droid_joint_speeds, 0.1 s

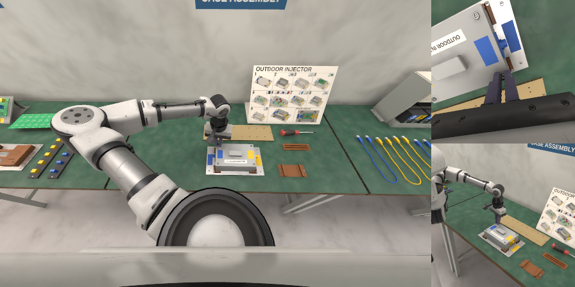R joints -59 99 101 125 -92 -76 125, 631 -12 72, -1 0 -100, 17 99 0, 8. Torso joints 649. Base. Head 0 55. Camera 242 0 630, 57 0 -82, 0 -100 0

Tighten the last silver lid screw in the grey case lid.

[-0.02, -0.05, -0.03, 0.00, 0.02, -0.04, 0.75, 0.88, 0.001, 0.000, 0.000, 0.00, 0.00, 0.00]
